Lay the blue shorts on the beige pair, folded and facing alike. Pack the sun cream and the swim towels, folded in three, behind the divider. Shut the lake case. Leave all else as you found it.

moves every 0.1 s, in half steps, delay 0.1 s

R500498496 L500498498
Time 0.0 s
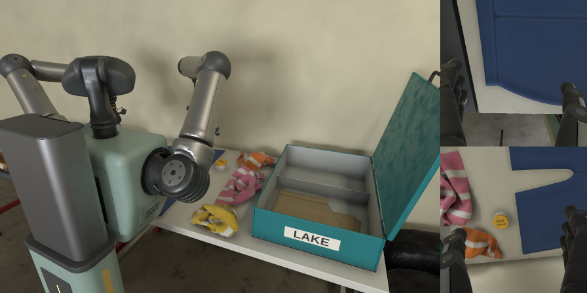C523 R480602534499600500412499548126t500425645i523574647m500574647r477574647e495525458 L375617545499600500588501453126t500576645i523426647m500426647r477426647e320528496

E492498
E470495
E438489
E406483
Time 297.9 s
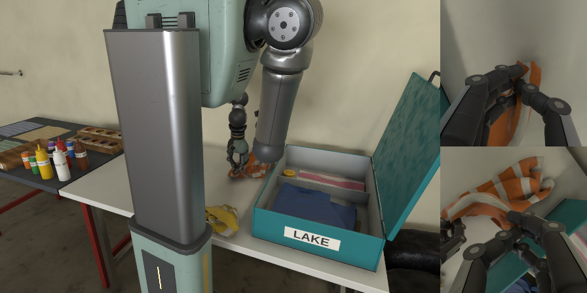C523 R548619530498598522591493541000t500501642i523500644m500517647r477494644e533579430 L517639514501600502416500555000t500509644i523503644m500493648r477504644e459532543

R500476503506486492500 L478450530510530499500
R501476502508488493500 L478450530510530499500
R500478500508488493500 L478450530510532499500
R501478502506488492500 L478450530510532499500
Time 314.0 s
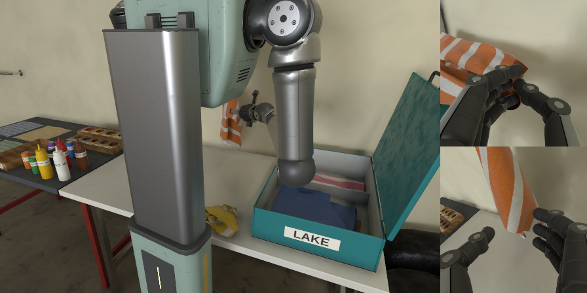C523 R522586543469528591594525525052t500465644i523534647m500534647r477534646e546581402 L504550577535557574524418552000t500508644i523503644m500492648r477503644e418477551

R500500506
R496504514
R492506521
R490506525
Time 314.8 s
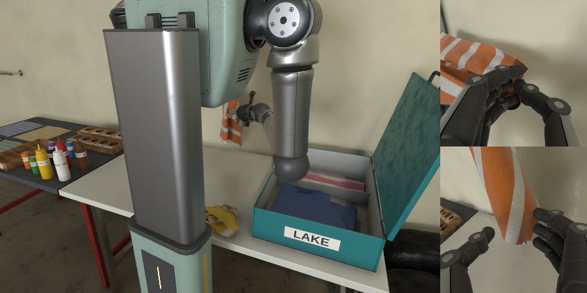C523 R519589551469527591594525525052t500465644i523534647m500534647r477534646e544582409 L504550577535558574524418552000t500508644i523503644m500492648r477503644e418477551

R493504517
R495502512
R498502507
hold
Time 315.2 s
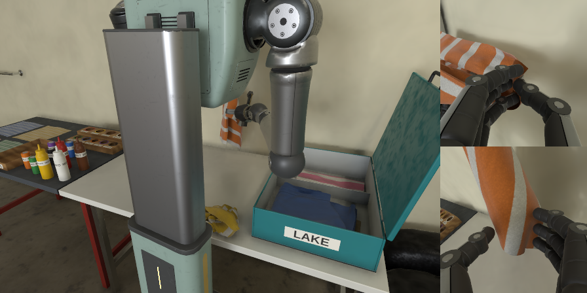C523 R518590556469527591594525525052t500465644i523534647m500534647r477534646e543582414 L504550577535558574524418552000t500508644i523503644m500492648r477503644e418477551

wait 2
Rt500503500i500496499m500496499r500497500
Rt500504500i500494499m500494499r500495500
Rm500495500
Rt500504500i500495500m500495500r500495500
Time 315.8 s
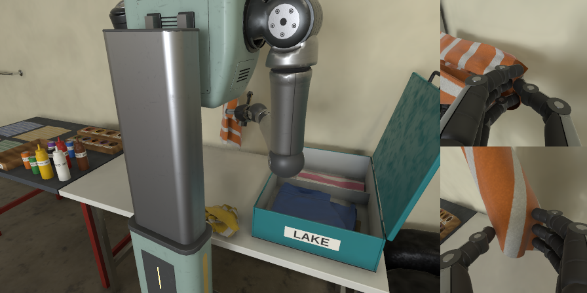C523 R518590557469527591594525525048t500466645i523531646m500532646r477532646e542582414 L504550577535557574524418552000t500508644i523503644m500492648r477503644e418477551

Rt500504500i500496500m500496500r500495500
Rt500504500i500496500m500495500r500495500
Rt500504500i500496500m500495500r500495500
Rt500504500i500496500m500495500r500495500
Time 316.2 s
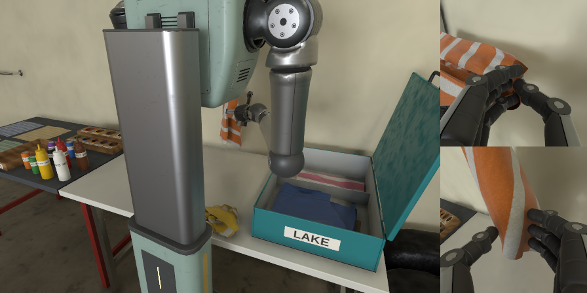C523 R518590557469527591594525525038t500470645i523526646m500526646r477526646e542582414 L504550577535558574524418552000t500508644i523503644m500492648r477503644e418477551

Rt500504500i500496500m500495500r500495500
Rt500504500i500496500m500495500r500495500
Rt500504500i500496500m500495500r500495500
Rt500504500i500496500m500495500r500495500
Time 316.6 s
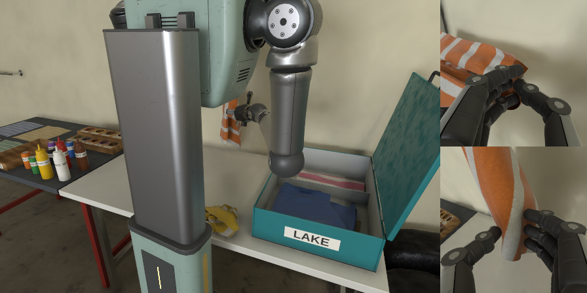C523 R518590557469528591594525525028t500475645i523521646m500520646r477521646e542582414 L504550577535558574524418552000t500508644i523503644m500492648r477503644e418477551

Rt500504500i500496500m500495500r500495500
Rt500504500i500496500m500495500r500495500
Rt500504500i500496500m500495500r500495500
Rt500504500i500496500m500495500r500495500
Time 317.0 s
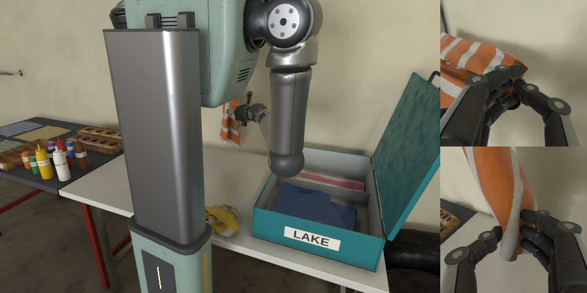C523 R518590557469527591594525525018t500479644i523517646m500515646r477515647e542582414 L504550577535558574524418552000t500508644i523503644m500492648r477503644e418477551

Rt500504500i500496500m500495500r500495500
Rt500504500i500496500m500495500r500495500
Rt500504500i500496500m500495500r500495500
Rt500504500i500496500m500495500r500495500
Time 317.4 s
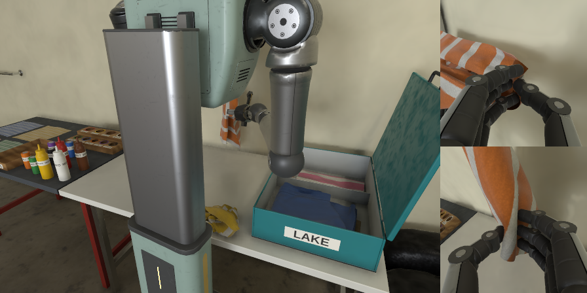C523 R518590557469527591594525525009t500483644i523512646m500509647r477509647e542582414 L504550577535558574524418552000t500508644i523503644m500492648r477503644e418477551

Rt500504500i500496500m500495500r500495500
Rt500504500i500496500m500495500r500495500
Rt500504500i500496500m500495500r500495500
Rt500505500i500495500
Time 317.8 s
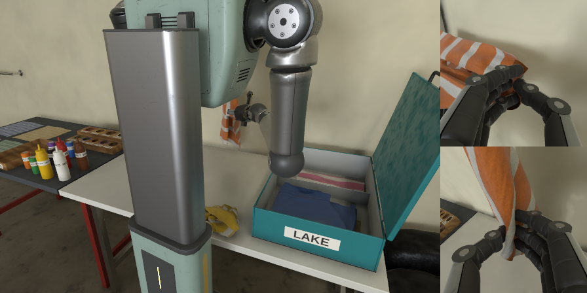C523 R518590557469527591594525525001t500487645i523508646m500505647r477504647e542582414 L504550577535558574524418552000t500508644i523503644m500492648r477503644e418477551

Rt500506500i500495500
Rt500502499i500495500
Rt500505498i500499499m500494497r500498499
Rt500510495i500497498m500491496r500496498
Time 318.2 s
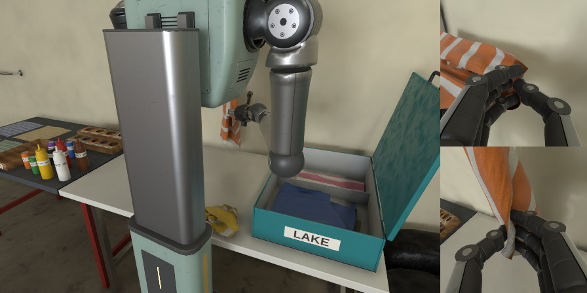C523 R518590557469527591594525525000t500487646i523503647m500505649r477501647e542582414 L504550577535558574524418552000t500508644i523503644m500492648r477503644e418477551

Rt500515493i500496497m500489495r500494497
Rt500516493i500495498r500494497
Rm500488495
hold
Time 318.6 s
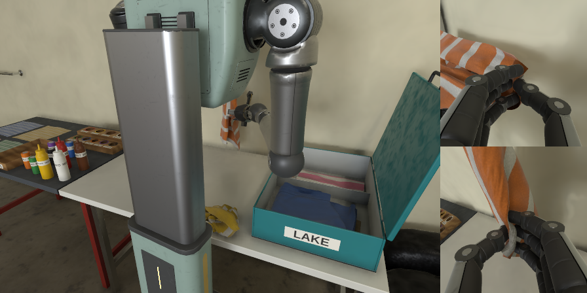C523 R518590557469527591594525525000t500489645i523499644m500505648r477495644e542582414 L504550577535558574524418552000t500508644i523503644m500492648r477503644e418477551

hold
hold
hold
hold
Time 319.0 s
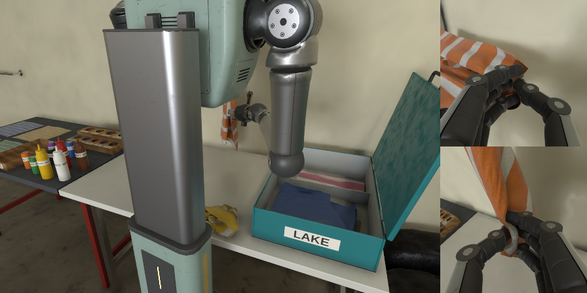C523 R518590557469527591594525525000t500491645i523497644m500506649r477494643e542582414 L504550577535558574524418552000t500508644i523503644m500492648r477503644e418477551

hold
hold
hold
hold
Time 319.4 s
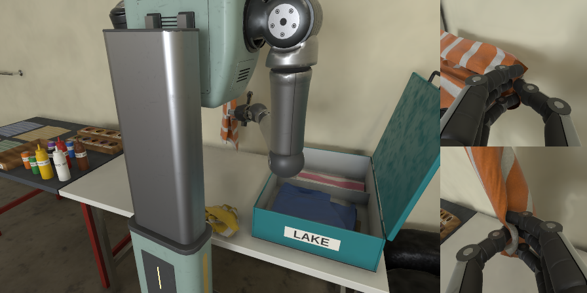C523 R518590557469527591594525525000t500491645i523497644m500507649r477494643e542582414 L504550577535558574524418552000t500508644i523503644m500492648r477503644e418477551

hold
hold
hold
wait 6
R513492497 L502498496
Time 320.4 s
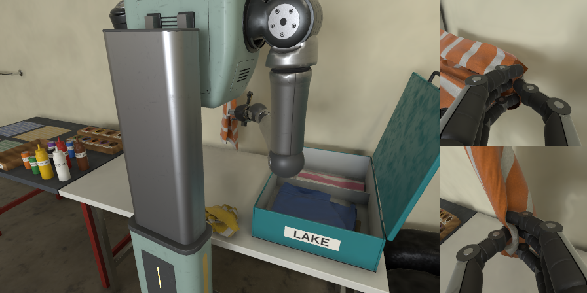C523 R518590557469527591594525525000t500491645i523497644m500507649r477494643e542582414 L504550577535558574524418552000t500508644i523503644m500492648r477503644e418477551

R529484496 L503500495
R540478497 L508502493
R546476497 L509502495
R547474499 L509502495
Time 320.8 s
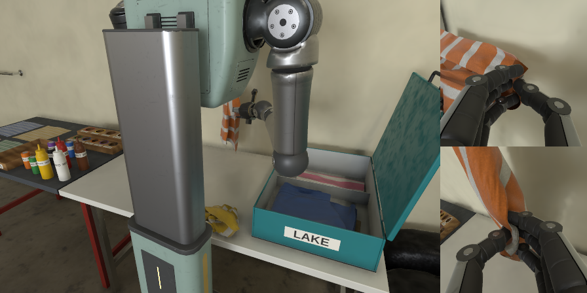C523 R524587556469528591594525525000t500491645i523497644m500507649r477494643e546581414 L505551576535558574525418552000t500508644i523503644m500492648r477503644e420478552

R541474498499498496500 L509502495
R531480499497496484500
R518486500496494474500 L502498496
R513488499496494471500 L502498496498500501500
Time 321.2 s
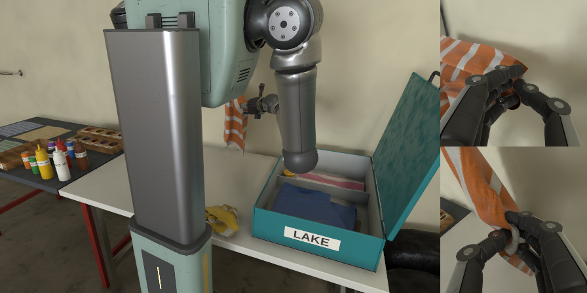C523 R532583557469531590595518526000t500491645i523497644m500507649r477494643e552580417 L507552576535557574524418552000t500508644i523503644m500492648r477503644e421478552

R513488499496492471500
R513488499496492469500 L502498496
R513490499496492469500 L505500496498500501500
R511488501496494471500
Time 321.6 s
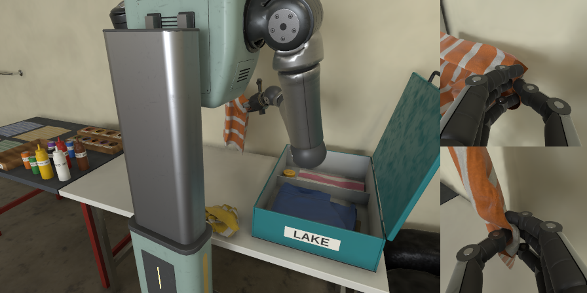C523 R535581557473541587595496531000t500491645i523497644m500507649r477494643e559578420 L507552576534558573525419553000t500508644i523503644m500492648r477503644e422478552

R514486501495494470500e534484526
R511488501495492470500e535482528 L502498496
R511488501495492470500 L502498496498500501500
R510490499495492470500 L502500496
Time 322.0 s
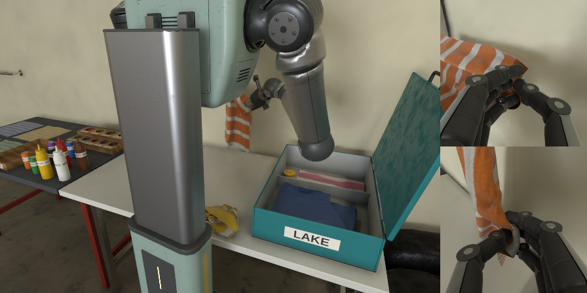C523 R538579558479549584590477536000t500491645i523497644m500507649r477494643e566575425 L507552576534559573525419553000t500508644i523503644m500492648r477503644e423478552

R513488499495494470500
R511488501496494471500 L502500496
R511488501496492471500 L502498496497500500500
R510490499495492470500 L502498496
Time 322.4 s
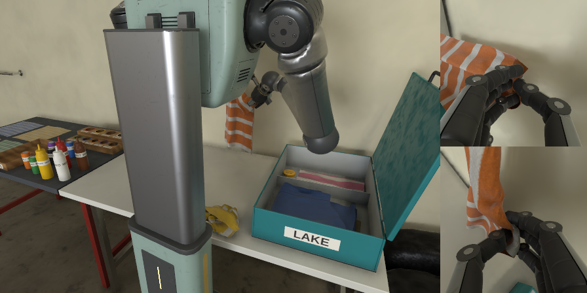C523 R541577558487556582581458542000t500491645i523497644m500507649r477494643e571572430 L508552576534560572526420554000t500508644i523503644m500492648r477503644e423478552

R511488501495494470500 L503498497
R510488499495494473500
R510490499496494474500 L502500496498500501500
R508492501497494479500
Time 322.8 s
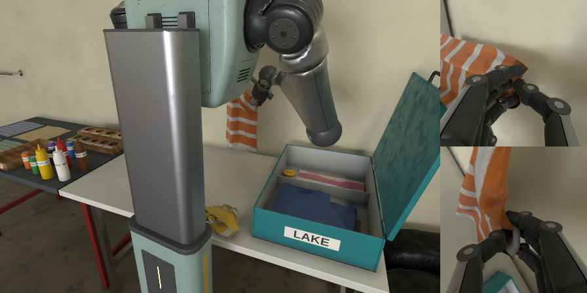C523 R543575559495561579568444548000t500491645i523497644m500507649r477494643e574568435 L508552576534561572526421555000t500508644i523503644m500492648r477503644e423478552

R507492499498496483500 L502498496
R503496497498498491500
hold
hold
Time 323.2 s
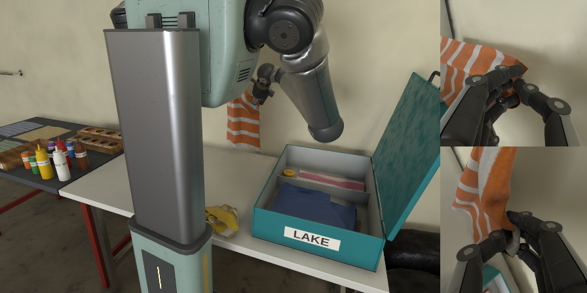C523 R544575559500563578560438550000t500491645i523497644m500507649r477494643e576566438 L508553576533562571526421556000t500508644i523503644m500492648r477503644e423477552

R500498497
hold
hold
hold
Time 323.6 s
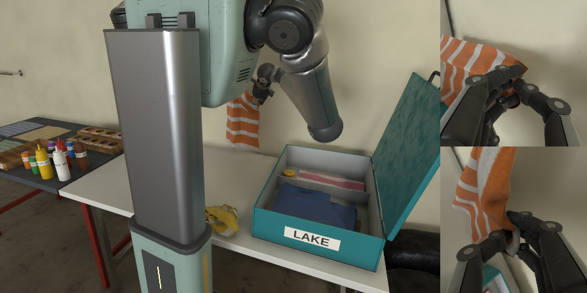C523 R544575559500563578560438550000t500491645i523497644m500507649r477494643e576566438 L508553576533562571526421556000t500508644i523503644m500492648r477503644e423477552

hold
hold
hold
hold
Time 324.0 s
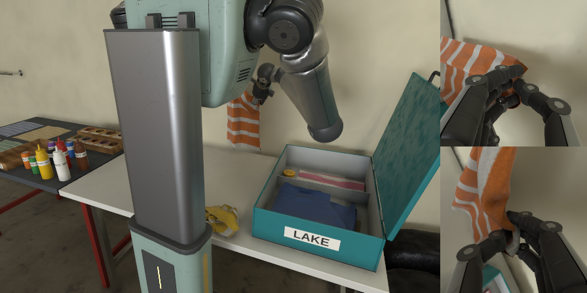C523 R544575559500563578560438550000t500491645i523497644m500507649r477494643e576566438 L508553576533562571526421556000t500508644i523503644m500492648r477503644e423477552

hold
hold
hold
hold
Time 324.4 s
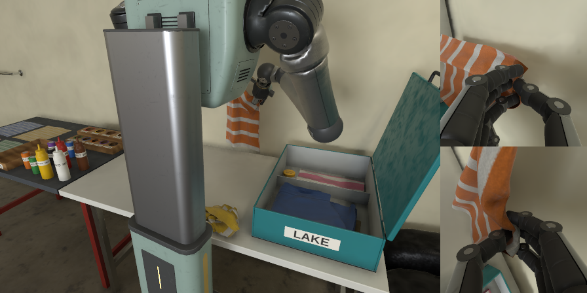C523 R544575559500563578560438550000t500491645i523497644m500507649r477494643e576566438 L508553576533562571526421556000t500508644i523503644m500492648r477503644e423477552

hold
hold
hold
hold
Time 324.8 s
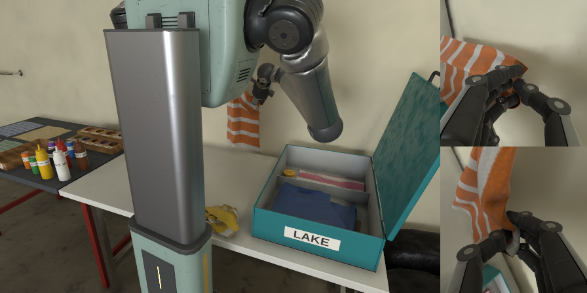C523 R544575559500563578560438550000t500491645i523497644m500507649r477494643e576566438 L508553576533562571526421556000t500508644i523503644m500492648r477503644e423477552

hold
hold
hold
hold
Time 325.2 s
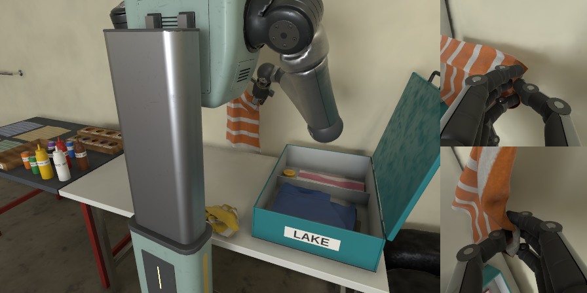C523 R544575559500563578560438550000t500491645i523497644m500507649r477494643e576566438 L508553576533562571526421556000t500508644i523503644m500492648r477503644e423477552

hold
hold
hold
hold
R507506508502500499500 L507508508
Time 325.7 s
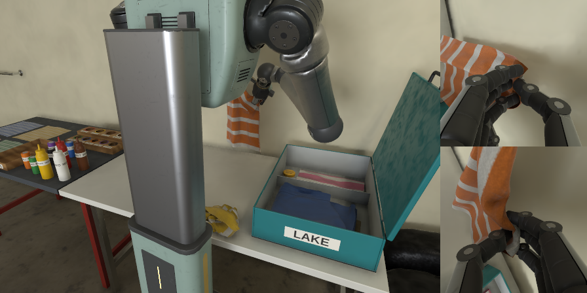C523 R544575559500563578560438550000t500491645i523497644m500507649r477494643e576566438 L508553576533562571526421556000t500508644i523503644m500492648r477503644e423477552

R514514519500500497500 L513518521
R521522530499500496500 L515530532
R518528530497500497500e511484519 L515538532
R507538505493498498500e507494508 L504546507494500502500
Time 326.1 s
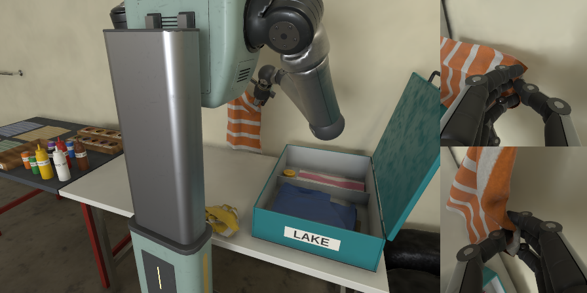C523 R547578563501563578559437550000t500491645i523497644m500507649r477493643e578564440 L511557581533562571526421556000t500508644i523503644m500492648r477503644e423481553

R492546478490494501500 L490550479490500504500
R483546462489494502500 L483546462487500503500
R482546458489496502500 L480544456487498503500e507510502
R482546458489496502500 L480546459488498505500e510514502
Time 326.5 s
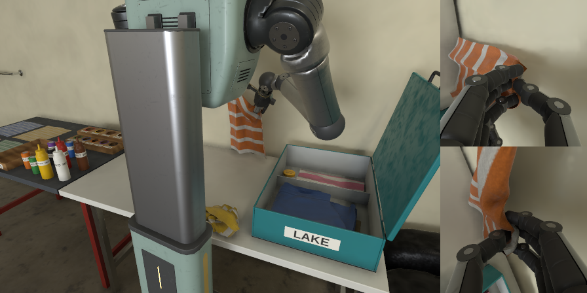C523 R547588561499568573557441557000t500491645i523497644m500507649r477493643e578565439 L510568579532567567528426561000t500508644i523503644m500492648r477503644e423486553

R482550458487494501500 L481548460487500506500e507520505
R483546462489494502500 L481548460487500506500e504520502
R481546460489494502500 L480546462488498505500e506520500
R480546459489496502500 L479546460488498505500e505522503
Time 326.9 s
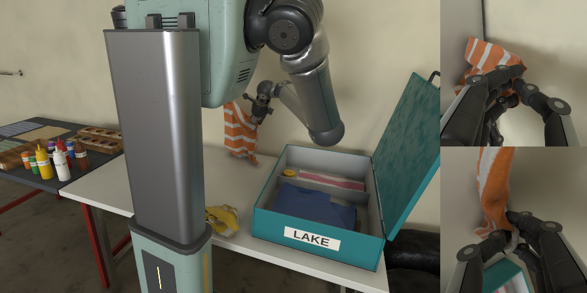C523 R542599553495574567556447564000t500491645i523497644m500507649r477493643e576568434 L505579571528574561530433568000t500508644i523503644m500492648r477503644e424489554

R480548459489496502500 L479546457487498503500e501522504
R481544460489494502500 L480546459486498505500
R484542463487494501500 L480546462487500506500
R484540466487496501500 L480546459487500506500
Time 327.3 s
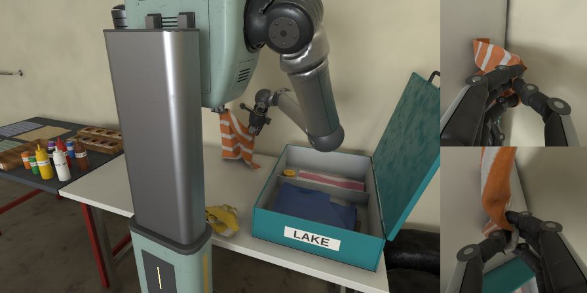C523 R538609544492580560554453570000t500492645i523497644m500507649r477493643e574570430 L501590562525581553531441575000t500508644i523503644m500492648r477503644e425494554

R484538466487496503500 L480546459487498506500
R484536466487496503500 L480546459486498505500
R484536466489496502500e493502501 L480546459486500505500
R482538468487496501500 L477546459487500506500
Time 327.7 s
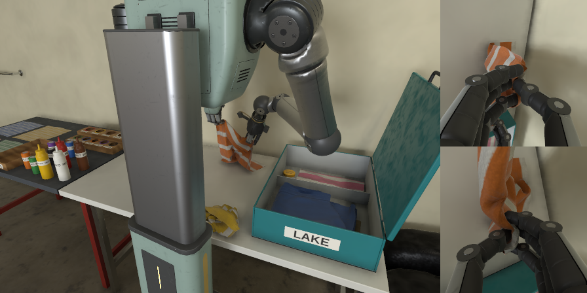C523 R534618537489585551552461576000t500492645i523497644m500507649r477493643e571572428 L496600554521587545533450581000t500508644i523503644m500492648r477503644e425500554

R485536468486494502500 L479544460488498505500
R484536469487494503500 L481544460488498505500e504524499
R485536468489496502500 L479546460487498506500e507520499
R484538466489496502500 L480546459486500505500
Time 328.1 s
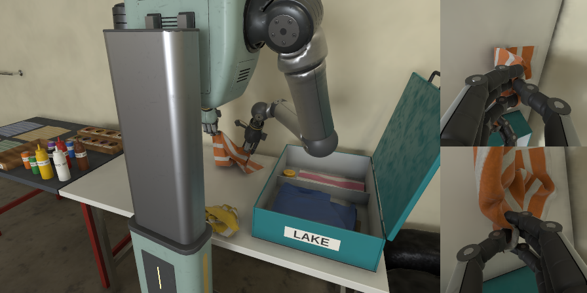C523 R531627530486590542550470581000t500492644i523497644m500507649r477493643e569573427 L491611545517592537534460585000t500508644i523503644m500492648r477504644e426505554

R484538466487496501500 L480546459486500505500
R484534469487496501500 L477546459487498506500
R486528475489496502500 L481546460487498506500
R489522481491496502500 L481546460487500506500
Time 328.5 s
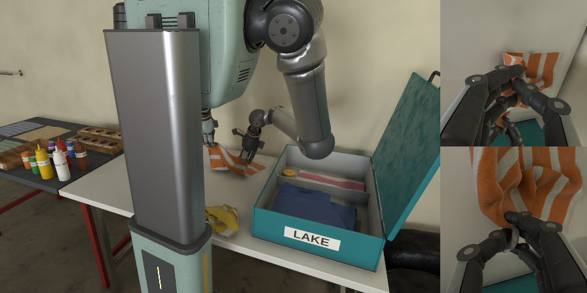C523 R527636523484593533547478585000t500492644i523497644m500507649r477493643e566574427 L486622536512596527534471589000t500508644i523503644m500492648r477504644e426511553

R492516485491496502500 L480548462488500505500
R494514487493496501500 L481546460488498505500
R492512488493496501500 L479546460487498506500e510526494
R492512488493496501500 L480546462488500505500
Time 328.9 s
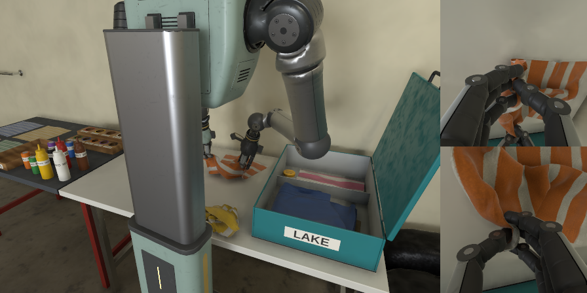C523 R525640520482595526545484588000t500492644i523497644m500507649r477493643e564575428 L482633528508598518535481592000t500508644i523503644m500492648r477504644e426518551

R494512490493496501500 L481548460488500505500e497538487
R494512490493496501500 L481546460488500505500e487544482
R494510490494496502500 L481540466488498505500e491536484
R494508490496496501500 L483534472490498504500
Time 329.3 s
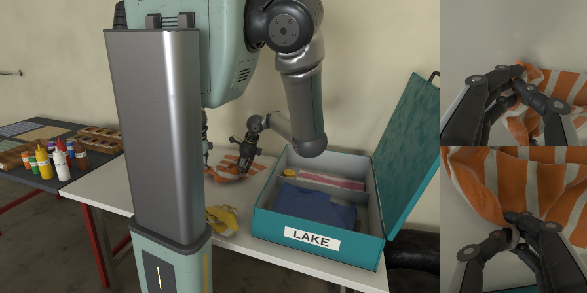C523 R524643518480596520543490590000t500492644i523497644m500507649r477493643e563574430 L478643520504600508535491593000t500508644i523503644m500492648r477504644e426526549

R496506493497498500500 L492524478494500502500
L495512486
R502500496
hold
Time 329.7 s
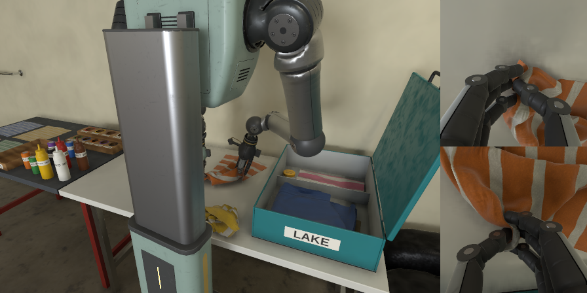C523 R522645516479596518541492591000t500492644i523497644m500507649r477493643e562574431 L475649515501600503534496594000t500508644i523503644m500492648r477504644e426530547

hold
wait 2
L500500500
hold
L500498500
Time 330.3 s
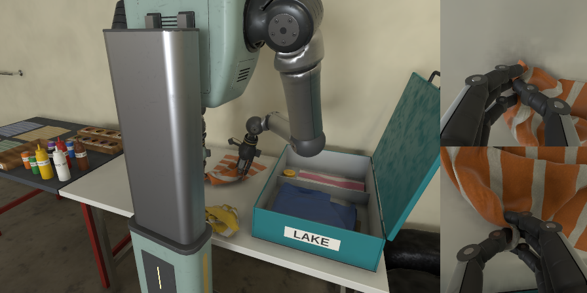C523 R523645516479596518541492591000t500492644i523497644m500507649r477493643e562574431 L475649515501600503534496594000t500508644i523503644m500492648r477504644e426530547

hold
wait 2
R496500493 L495500491498500501500
R489500488 L488502484
R486502483 L484504479498500501500
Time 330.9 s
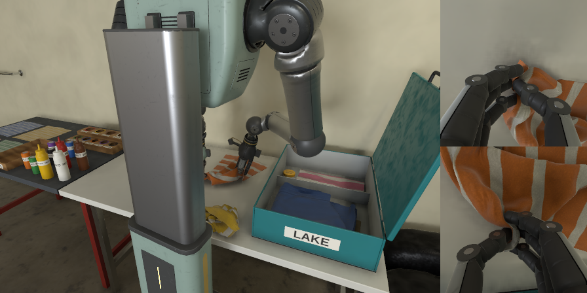C523 R522645516479596518541492591000t500492644i523497644m500507649r477493643e562574431 L475649515501600503534497594000t500508644i523503644m500492648r477504644e426530547

R483502480 L482504476
R484502479 L482504476497500500500
R486502481 L483504478
R487500485 L486502481498500501500
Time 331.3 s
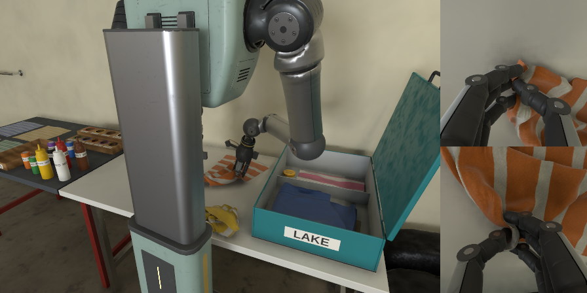C523 R519646512479596518541492591000t500492644i523497644m500507649r477493643e561576428 L471651510501600501534499594000t500508644i523503644m500492648r477504644e424531546

R489500488 L490502485498500501500
L495502491
R499500496
hold
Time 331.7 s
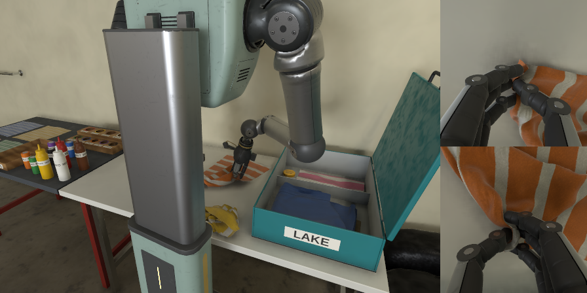C523 R517646510479596518541492591000t500492644i523497644m500507649r477493643e560576426 L469651507500600500535500594000t500508644i523503644m500492648r477504644e422532545

hold
L500498497
L499496496t500497498i500493502m500505497r500493502
L498494494t500511500i500485502m500491498r500481503
L498494494t500520500i500472502m500481498r500476502
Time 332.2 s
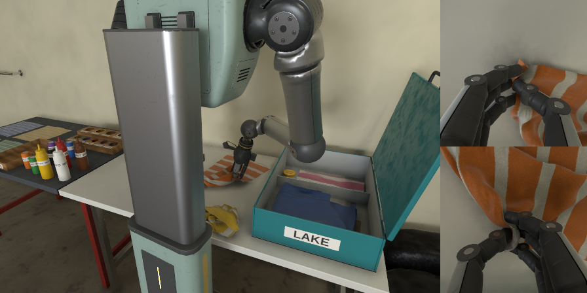C523 R517646510479596518541492591000t500492644i523497644m500507649r477493643e560576426 L469651507500600500535500594000t500508644i523500645m500491648r477501645e422532545

L498492494t500521501i500477501r500475501
L498490494t500515501i500483501m500486500
L499486496i500491500m500494500r500490500
L500484497t500503500
